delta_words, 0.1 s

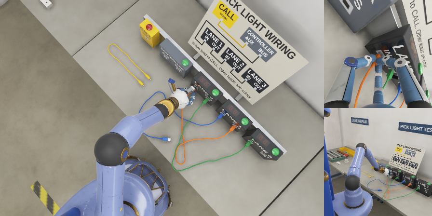R 133 1080 273, 60 61 51, 79 -40 -46, 6, tips 0 -14 145, 3 2 140, -13 9 146. Base. Camera 1143, -1 98 17, 100 1 0

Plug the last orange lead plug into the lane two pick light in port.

R right 3 up 1 away 3 tipaway 0 close 6t500519489i490494492m521480483
